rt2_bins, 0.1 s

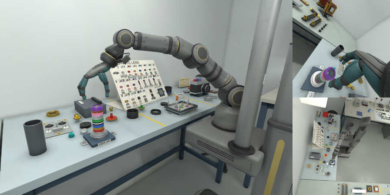R 291 565 170, -1 0 -100, 34 94 0, 63, tips 13 1 105, 20 77 105, 6 77 105. Base. Camera -228 772 314, 74 -62 -27, -64 -77 2

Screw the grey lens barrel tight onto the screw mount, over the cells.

0 128 127 128 128 128 128 55 128 128 128 128 128 128 128 128 128 128 134 128
